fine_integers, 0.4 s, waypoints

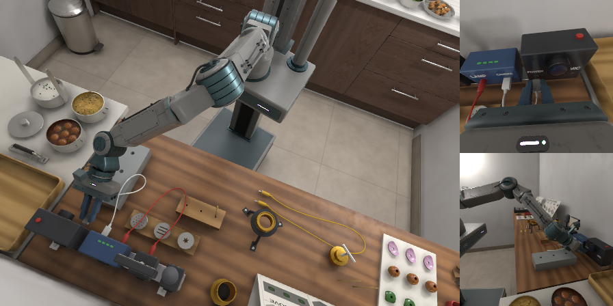R 825 -107 61, 79 16 -59, 19 -98 -1, 16. Base. Camera 842 254 881, -46 -14 -88, -51 85 14
82491,-10661,6078,-27097,-2612,-13699,1598,0,0,0

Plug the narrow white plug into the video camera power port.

83383,-10588,6078,-27087,-2607,-13719,839,-23,0,3
